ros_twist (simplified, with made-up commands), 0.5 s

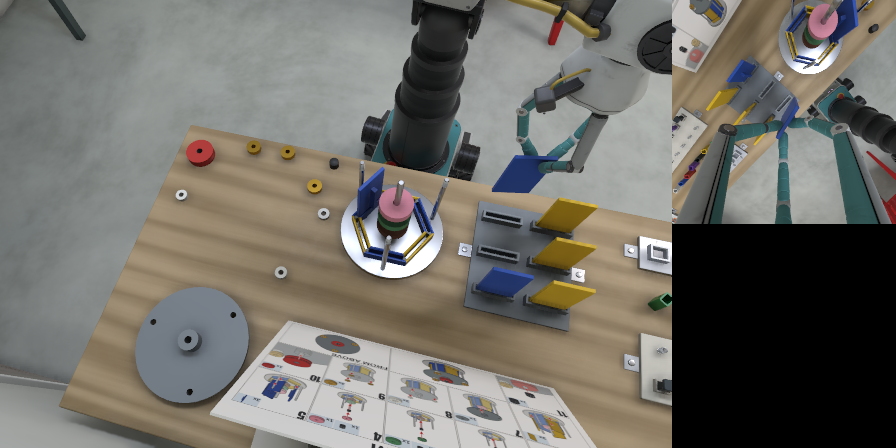R 377 209 207, 0 0 -100, -95 -30 0, 10, tips 0 -9 200, 12 6 199, -12 5 199. Camera 782 75 738, -37 -17 -91, -35 94 -3

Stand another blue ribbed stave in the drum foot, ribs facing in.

twist: {linear: {x: 0.035, y: -0.141, z: 0.108}, angular: {x: 0.01, y: -0.02, z: 1.91}}
gripper: {position: 0.000}
thumb: {thumb_x: 0.000, thumb_y: 0.000, thumb_z: 0.000}
index: {index_x: 0.000, index_y: 0.000, index_z: 0.000}
middle: {middle_x: 0.000, middle_y: 0.000, middle_z: 0.000}
